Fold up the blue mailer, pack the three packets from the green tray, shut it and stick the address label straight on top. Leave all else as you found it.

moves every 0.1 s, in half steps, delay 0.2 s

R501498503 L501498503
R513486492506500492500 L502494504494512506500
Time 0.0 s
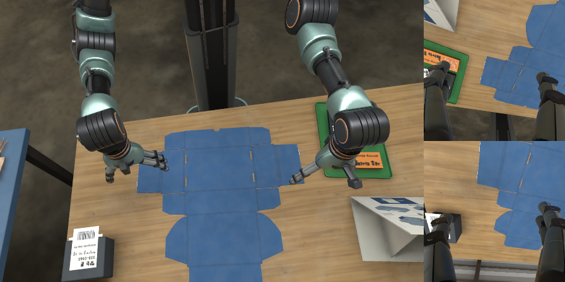C564 R441674313500600500596500529126t500425646i512574647m488574647e415633386 L561674312500600500404500471126t500575645i512426647m488426647e550619391

R531468475512500479500 L504486505486532514500
R553444456517500463500 L507478512473554523500
R572426447519502450500 L510470514462572528500
R585412441513506437500 L507458519452586525500
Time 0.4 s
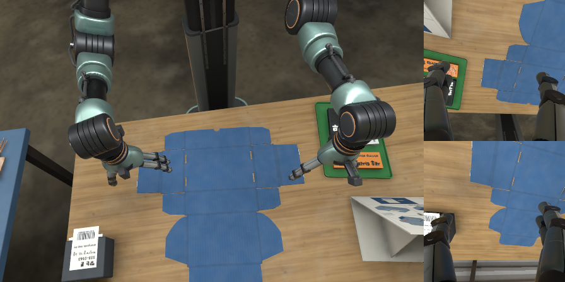C564 R447669308514599508594485529126t500425646i512574647m488574647e417630378 L561672313491599491401490491126t500575645i512426647m488426647e552623396

R591408443506510430500 L503448524445594518500
R592412448503516427500 L496442531440594510500
R598410450502524422500 L490436537435596504500
R598416455503528423500 L483436539431592499500
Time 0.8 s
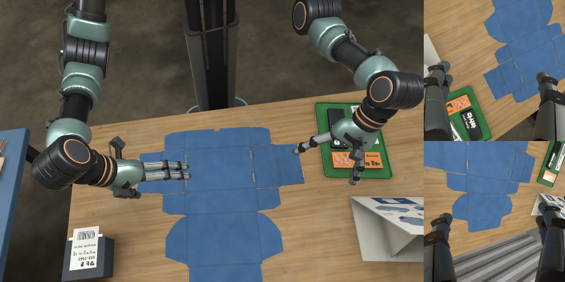C564 R466651296558581512578441521126t500425646i512574647m488574647e418622365 L561662316465589470419487557126t500575645i512426647m488426647e560631408

R595420458508532423500 L479438542428590495500
R585432463511528433500 L475440541423588492500
R567448472511522447500 L472440542422584491500
R544466484508516467500 L467442543417580490500
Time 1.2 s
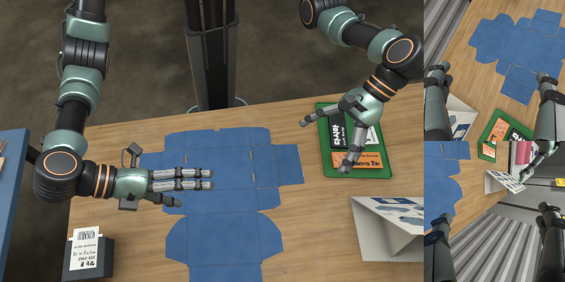C564 R485634286591542500542409504126t500425646i512574647m488574647e421622364 L556649324444572458469528591126t500575645i512426647m488426647e567636419

R519486496504508486500 L464444539415574491500
R503496502501502496500 L462444539412568492500
L462442535411562496500
L467450528422548498500
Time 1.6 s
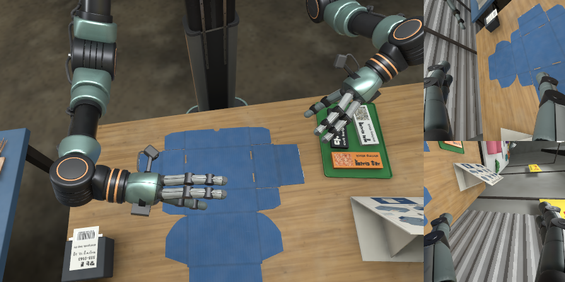C564 R491629284596528495528404498126t500425646i512574647m488574647e423623365 L548637332426550456517577561126t500575645i512426647m488426647e572638428

L477460521438534499500
L486474514458522501500
hold
hold
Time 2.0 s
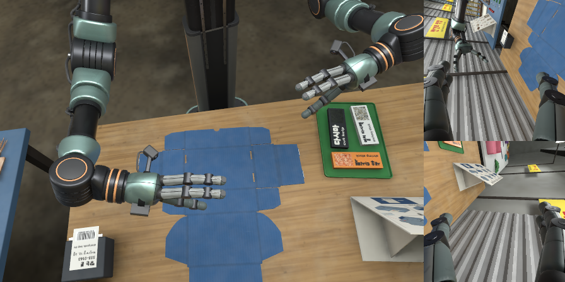C564 R491630284596528495528404499126t500425646i512574647m488574647e423623365 L543628336414532459528595515126t500575645i512426647m488426647e574638432

L501498503500500500500
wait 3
R501496506 L499496504
hold
R501496506
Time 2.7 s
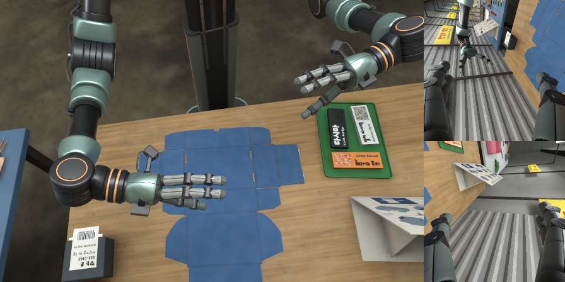C564 R491629284596528495528404499126t500425646i512574647m488574647e423623365 L543628336414531460528595513126t500575645i512426647m488426647e574638432

hold
hold
L501498503 B499500498
B494498488
B485495470
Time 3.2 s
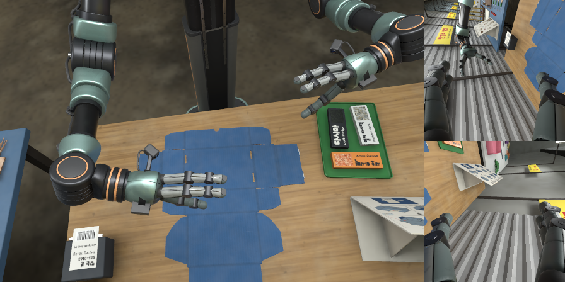C564 R491629284596528495528404499126t500425646i512574647m488574647e423623365 L543628336414531460528595513126t500575645i512426647m488426647e574638432

B476493453
B470492442
B469492440
B472492445
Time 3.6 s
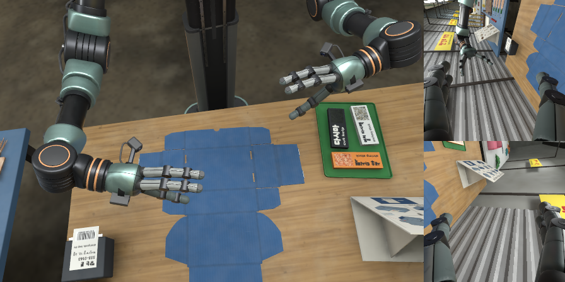C564 R473630290595528486528404496126t500425646i512574647m488574647e409624382 L529628337410531468529595511126t500575645i512426647m488426647e567638431

B480494461
B491497481
hold
hold
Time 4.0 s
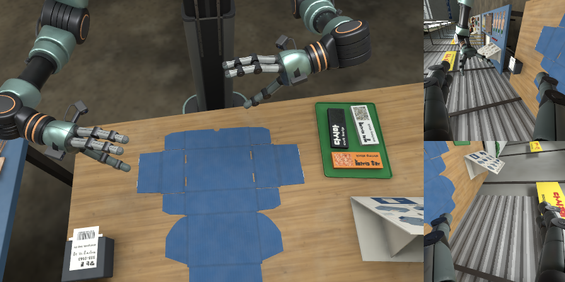C564 R444629306592527473526404493126t500425646i512574647m488574647e397623399 L506627345407531480531595506126t500575645i512426647m488426647e559638429

hold
hold
hold
hold
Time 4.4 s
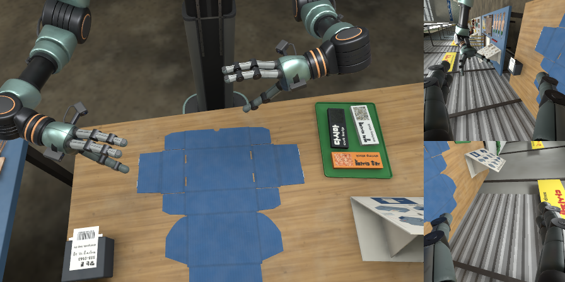C564 R446630303592528473527404492126t500425646i512574647m488574647e398623399 L508628342407531481530595507126t500575645i512426647m488426647e560638429

hold
hold
hold
hold
